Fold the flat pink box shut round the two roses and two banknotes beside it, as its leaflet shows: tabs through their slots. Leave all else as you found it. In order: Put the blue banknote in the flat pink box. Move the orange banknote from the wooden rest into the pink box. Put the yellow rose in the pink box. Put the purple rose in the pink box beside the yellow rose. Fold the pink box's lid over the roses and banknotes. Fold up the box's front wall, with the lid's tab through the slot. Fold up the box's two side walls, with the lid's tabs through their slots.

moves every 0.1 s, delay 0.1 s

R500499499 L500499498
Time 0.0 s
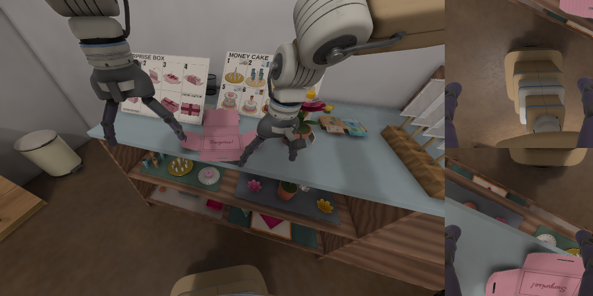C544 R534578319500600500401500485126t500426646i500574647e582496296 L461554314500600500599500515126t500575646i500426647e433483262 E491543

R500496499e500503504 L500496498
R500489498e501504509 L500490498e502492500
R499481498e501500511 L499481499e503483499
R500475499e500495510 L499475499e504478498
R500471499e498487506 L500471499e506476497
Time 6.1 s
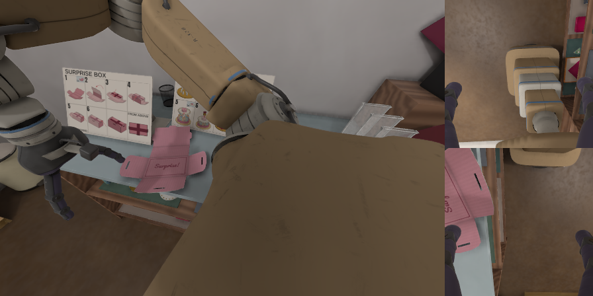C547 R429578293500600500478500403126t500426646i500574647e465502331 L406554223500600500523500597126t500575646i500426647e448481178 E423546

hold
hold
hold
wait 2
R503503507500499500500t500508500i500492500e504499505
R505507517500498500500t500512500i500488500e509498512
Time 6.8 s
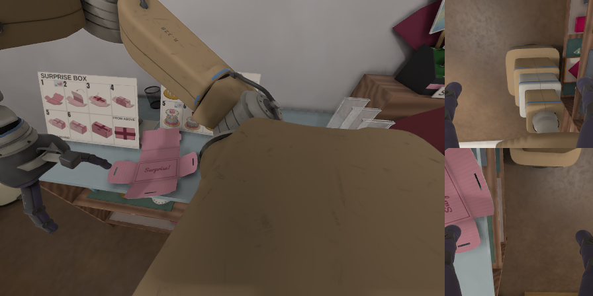C547 R426578289500600500482500402126t500426646i500574647e460502329 L407554218500600500518500598126t500575646i500426647e451481176 E420546

R508512527500497500500t500511500i500489500e514497519
R510515533500496500500t500508499i500490499e517497522
R510516536500496500500t500506500i500489500e517500523
R510517536500496500500t500505500i500489500e516506524
R510517536500496501500t500506500i500488500
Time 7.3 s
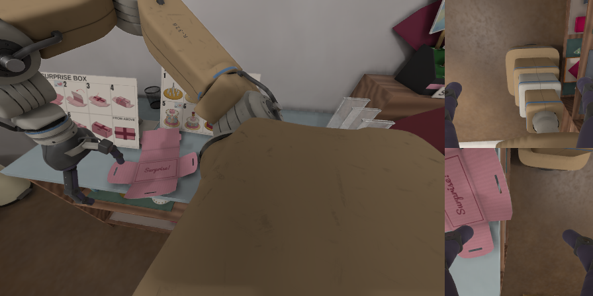C547 R429585303501600500488500401099t500441646i500556647e468501339 L407554218500600500518500598126t500575646i500426647e451481176 E420546

R510517536501496500500t500507500i500489500
R510516536501496500500t500508500i500496500
R510516536501496500500t500508500i500496500
R510517537501496500500t500508500
R509517536500496500500t500503500i500488499
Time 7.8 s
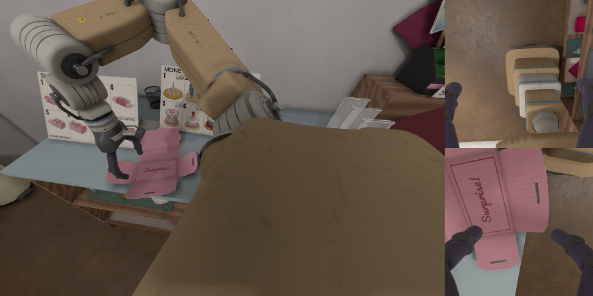C547 R434594323500600500495500400076t500452646i500544647e476508352 L407553218500600500518500598126t500575646i500426647e451481176 E420546

R509519533500496501500i500499500
R508521528501496501500t500498500i500499500
R506522520t500502500i500505500
R504522511i500503500
R502523504
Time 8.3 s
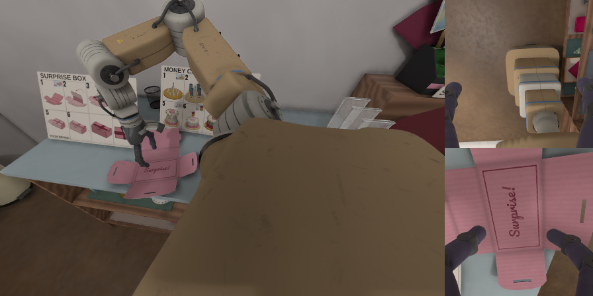C547 R437606339500600499502499400069t500455646i500540647e483516360 L407553218500600500518500598126t500575646i500426647e451481175 E420546

R501524501
R501523499e493518502
R501519499
R501509499
R501502499
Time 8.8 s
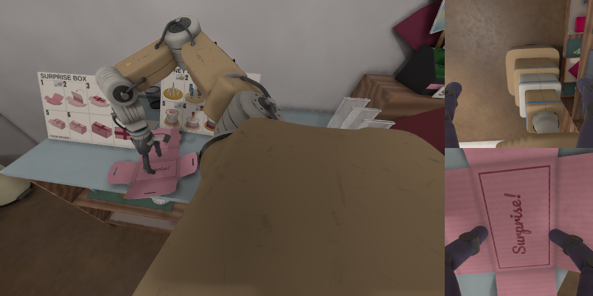C547 R438618340500600500502500400069t500457646i500542647e481525362 L407554218500600500518500598126t500575646i500426647e451481175 E420546

R501498498
hold
hold
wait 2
R501497498
hold
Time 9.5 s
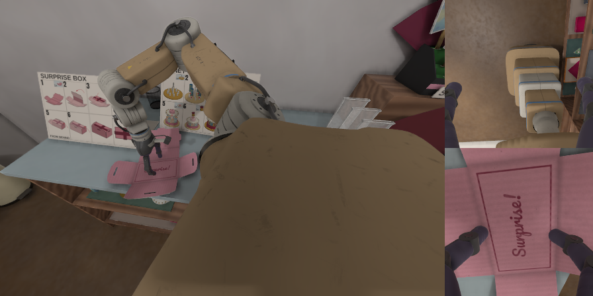C547 R438619340500600500502500400069t500457646i500542647e481525362 L407554218500600500518500598126t500575646i500426647e451481175 E420546

R501497498
hold
hold
R501502499
R501509499
R501515499
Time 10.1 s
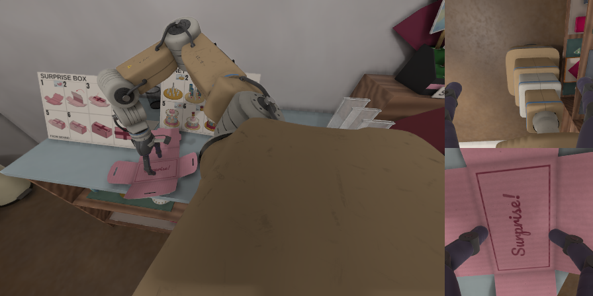C547 R438619340500600500502500400069t500457646i500542647e481525362 L407554218500600500518500598126t500575646i500426647e451481175 E420546

R501515499
R500511499500500500500
hold
R501498499
hold
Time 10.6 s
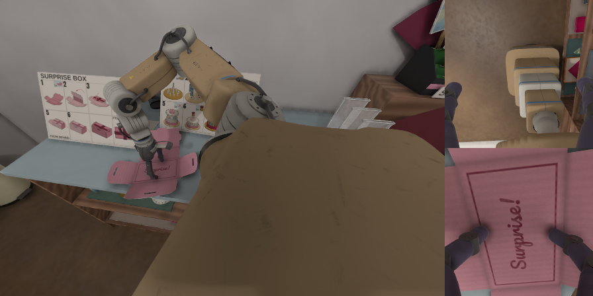C547 R438626340500600500502500400069t500457646i500542647e479528361 L407554218500600500518500598126t500575646i500426647e451481175 E420546

R501499498
R501500498
R502500499500501500500
R503501498500503500500
R505501497500506500500
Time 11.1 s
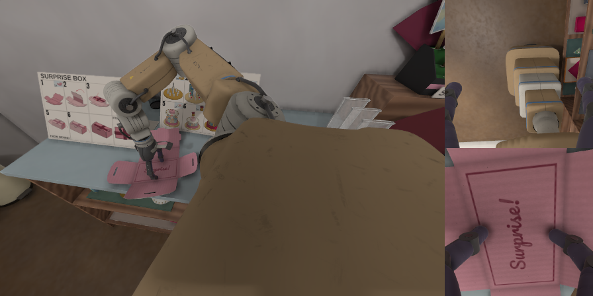C547 R438626340500600500501500400069t500457646i500542647e479529362 L407554218500600500518500598126t500575646i500426647e451481175 E420546

R506500496501507500500
R506500496501507500500
R506500496500507500500
R506500497500507499500i500502501
R506501497500507499500i500503501
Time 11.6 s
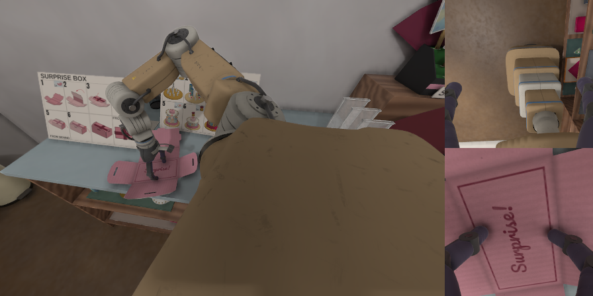C547 R440626339499600500490500400067t500457646i500541646e480529362 L407554218500600500518500598126t500575646i500426647e451481175 E420546

R506501496500507500500
R507501496501507500500
R507500496501507499500i500504501
R507500497500507499500i500505501
R505501497500506500500
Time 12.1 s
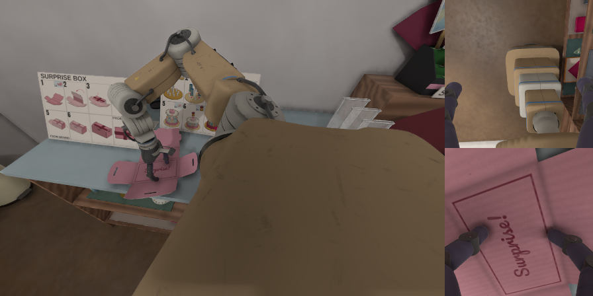C547 R442626338500600500478500403068t500457646i500541647e481530363 L407554218500600500518500598126t500575646i500426647e450481175 E420546

hold
R503501498501501499500
Ri500505500
hold
R501495499500500500500
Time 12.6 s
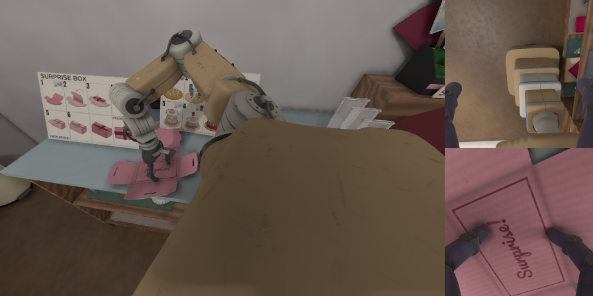C547 R443626337500600500472499404067t500457646i500541647e482530363 L407554218500600500518500598126t500575646i500426647e450481175 E420546

R502488499i500506501
R503481500501501500500i500501500
R506478503501504499500i500498500
R509481508501508499500i500497500
R514488515500514500500i500497500
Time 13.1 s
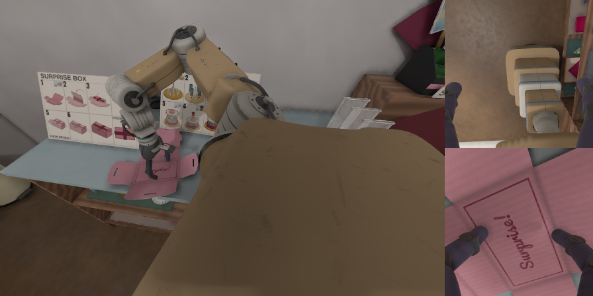C547 R444620338500600500470500405071t500457646i500545647e484527364 L407554218500600500518500598126t500575646i500426647e451481175 E420546

R519495520500518500500
R521498522500519500500
R520498521501519499500
R520497521501520499500
R519499520501519500500
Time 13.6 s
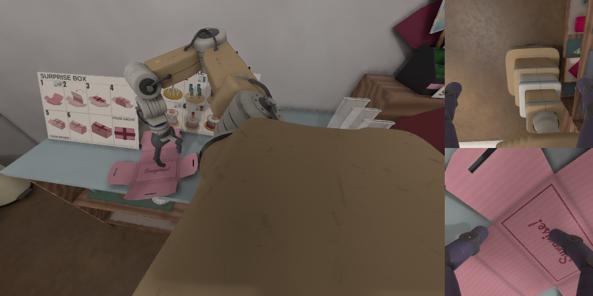C547 R452617348500600500443500418069t500457646i500542647e497530369 L407554218500600500518500598126t500575646i500426647e450481175 E420546

R516505516501515500500
R511511509500510499500
R506515503
R503513496501501500500
R502507491
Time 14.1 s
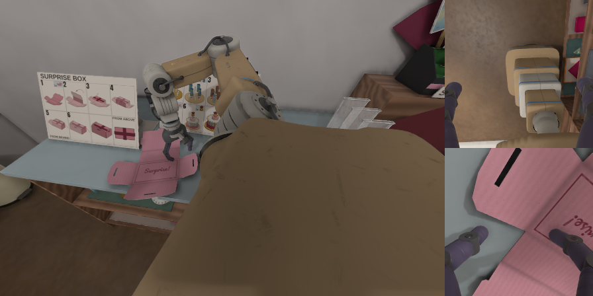C547 R459622355501600500425501433069t500457646i500542647e505534371 L406554218500600500518500598126t500575646i500426647e450481175 E420546

R503502488
R503499487
R503498487e495496499
R503498487e496495500
R503498487
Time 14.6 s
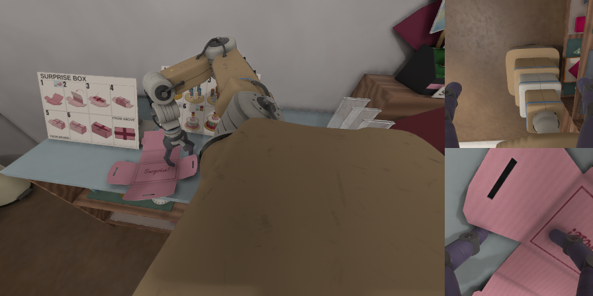C547 R460624350501600501426501433069t500457646i500542647e503534371 L407554218500600500518500598126t500575646i500426647e450481175 E420546

R503499487
R503498487
R503498488
R503498488
R503499487
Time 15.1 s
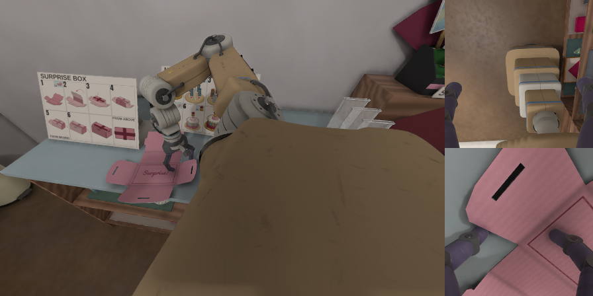C547 R461624344501600501426501433069t500457646i500542647e501533370 L407554218500600500518500598126t500575646i500426647e450481175 E420546

R503499487
R503498488
R503498490
R502498493
hold
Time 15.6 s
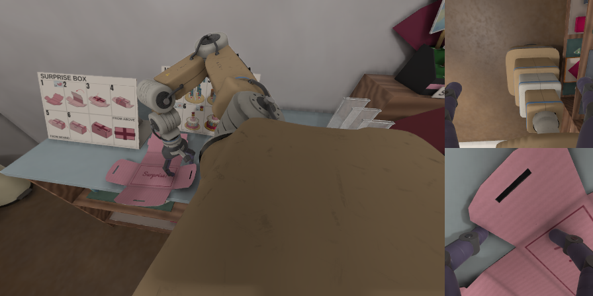C547 R462624338501600501425501433069t500457646i500542647e498533370 L407554218500600500518500598126t500575646i500426647e450481175 E420546

hold
hold
R501495503
R501490506
R501481504
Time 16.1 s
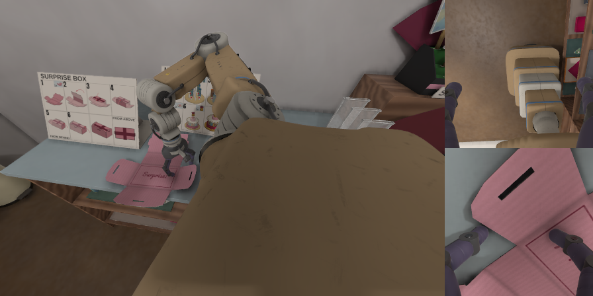C547 R462623339501600501426501433069t500457646i500542647e498533370 L407554218500600500518500598126t500575646i500426647e450481175 E420546

R499474500t500506500i500494500
R494470494500502500500t500503500i500495500
R488469489500504500500t500514498i500480497e488480494
R482470485500505500500t500505500i500495500e480475490
R480472484500505500500t500505500i500497500e480472488
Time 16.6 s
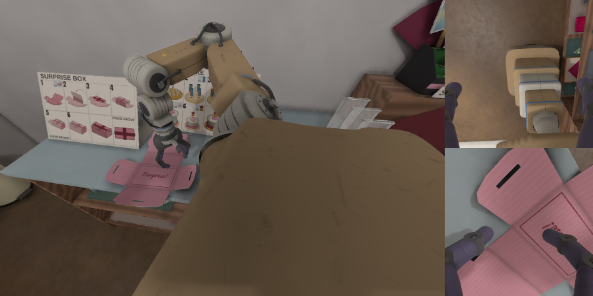C547 R459609337500600501423501436048t500466645i500531646e498527369 L407554218500600500518500598126t500575646i500426647e450481175 E420546

R483477486499505500500e484477489
R489483491500504500500
R495490495
R499496497
hold
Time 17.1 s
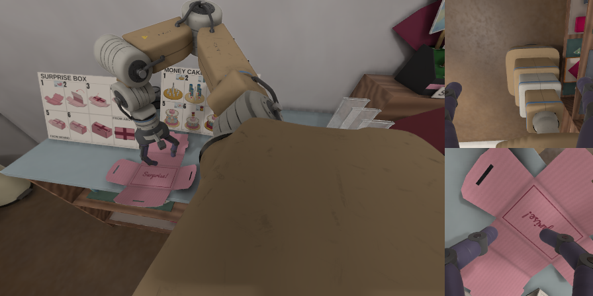C547 R452601332500600500419500441047t500468646i500531646e491517364 L407554218500600500518500598126t500575646i500426647e450481176 E420546

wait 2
R501499498499500500500
R501501496498500500500
R501502492496500500500e501510504
R501503489493500501500e503515505
R502505486491501501500e506517507
